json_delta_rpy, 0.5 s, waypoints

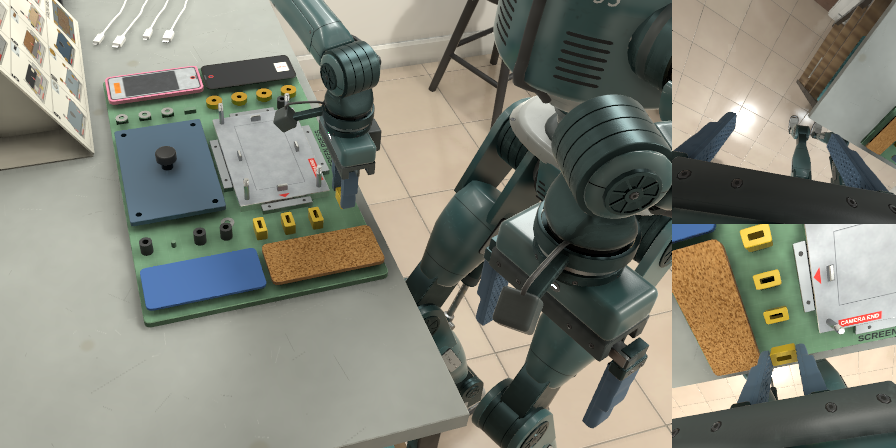R 328 -132 63, 0 0 -100, -31 -95 0, 29. L 489 343 319, 0 0 -100, 0 -100 0, 110. Base. Camera 864 553 842, -44 -57 -70, -81 58 3

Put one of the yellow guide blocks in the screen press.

{"right": {"position": {"x": -10.5, "y": -80.4, "z": 43.3}, "rotation": {"roll": 0.0, "pitch": -0.1, "yaw": 0.0}, "grip": 0.00}}
